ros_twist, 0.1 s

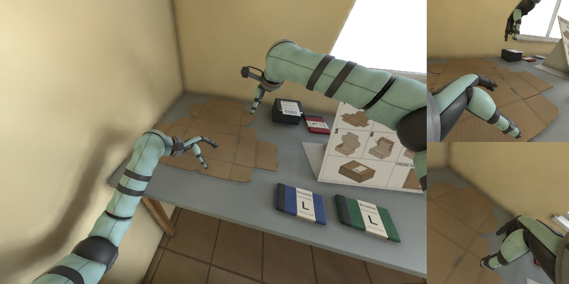R 695 -181 158, -5 21 -98, 92 -37 -12, 36, tips 13 6 106, 13 72 106, 5 37 61. L 570 -19 42, -26 -72 -65, -93 37 -4, 81, tips 13 11 103, 18 -89 104, 3 -90 105. Base. Head -3 30. Camera 221 -5 456, 71 -4 -71, -5 -100 1

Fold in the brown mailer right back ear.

right_twist: {linear: {x: 0.057, y: -0.009, z: -0.060}, angular: {x: 0.00, y: 0.00, z: 0.00}}
right_gripper: {position: 0.042}
right_thumb: {thumb_x: 0.001, thumb_y: 0.018, thumb_z: -0.022}
right_index: {index_x: 0.000, index_y: -0.019, index_z: -0.022}
right_middle: {middle_x: 0.000, middle_y: 0.000, middle_z: 0.000}
left_twist: {linear: {x: 0.000, y: 0.000, z: 0.000}, angular: {x: 0.00, y: 0.00, z: 0.00}}
left_gripper: {position: 0.081}
left_thumb: {thumb_x: 0.000, thumb_y: 0.000, thumb_z: 0.000}
left_index: {index_x: 0.000, index_y: 0.000, index_z: 0.000}
left_middle: {middle_x: 0.000, middle_y: 0.000, middle_z: 0.000}
cmd_vel: {linear: {x: 0.000, y: 0.000}, angular: {z: 0.00}}
head: {pan: 0.00, tilt: 0.00}
